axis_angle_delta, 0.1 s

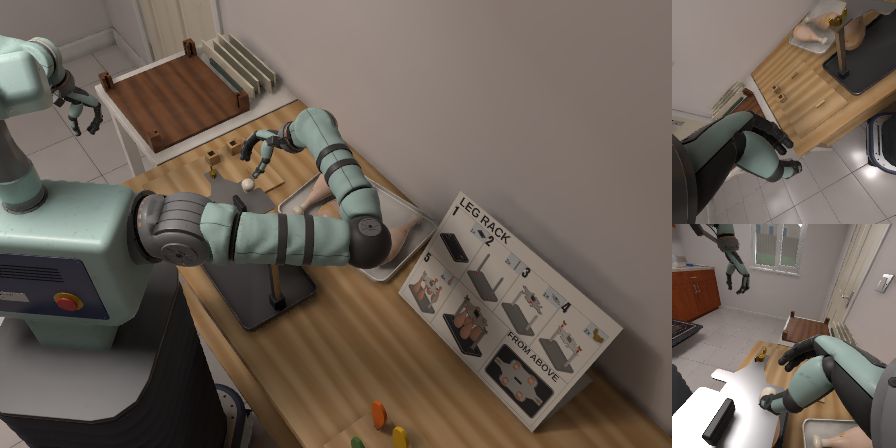R 340 -275 288, -33 50 -80, 84 55 0, 46, tips 12 10 105, 18 68 105, 4 69 105. L 404 115 299, -26 22 -94, -72 61 34, 19, tips 12 -24 105, 18 -55 105, 3 -55 106. Base. Camera -610 -553 1262, 63 6 -77, 9 -100 0

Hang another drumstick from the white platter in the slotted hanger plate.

right position: 0.1 -0.2 1.9; rotation: 0.91 0.34 0.22 0.1; thumb: 0.0 -0.1 0.0; index: 0.0 0.0 0.0; middle: 0.0 0.0 0.0
left position: 0.0 0.0 0.0; rotation: -0.92 -0.39 -0.05 0.1; gripper: 1.8; thumb: 0.0 -0.1 0.0; index: 0.0 0.0 0.0
base: 0.0 0.0 0.0
